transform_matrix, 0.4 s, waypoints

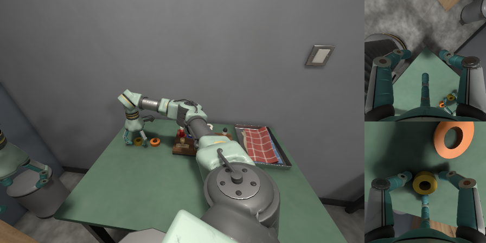R 553 -455 18, 0 0 -100, -37 93 0, 63, tips 0 -40 147, 34 20 147, -34 20 147. L 533 -41 183, 16 13 -98, 98 6 17, 67, tips 0 41 146, 36 -21 147, -36 -21 146. Base. Head -60 34. Camera 70 -80 533, 41 -72 -57, -87 -50 0
right matrix: -0.928 -0.373 0.001 0.553 -0.373 0.928 0.001 -0.455 -0.001 0.001 -1.000 0.018; gripper: 0.063; thumb: 0.000 -0.040 0.147; index: 0.034 0.020 0.147; middle: -0.034 0.020 0.147
left matrix: -0.082 0.984 0.156 0.533 0.989 0.061 0.133 -0.041 0.121 0.165 -0.979 0.183; gripper: 0.067; thumb: 0.000 0.041 0.146; index: 0.036 -0.021 0.147; middle: -0.036 -0.021 0.146
base: 0.000 0.000 0.000
head: -1.052 0.601

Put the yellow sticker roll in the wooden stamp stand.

right matrix: -0.928 -0.373 0.001 0.553 -0.373 0.928 0.001 -0.453 -0.001 0.001 -1.000 0.018; gripper: 0.048; thumb: 0.000 -0.031 0.146; index: 0.026 0.016 0.146; middle: -0.026 0.015 0.146
left matrix: -0.081 0.984 0.157 0.533 0.989 0.061 0.133 -0.041 0.121 0.166 -0.979 0.183; thumb: 0.000 0.042 0.146
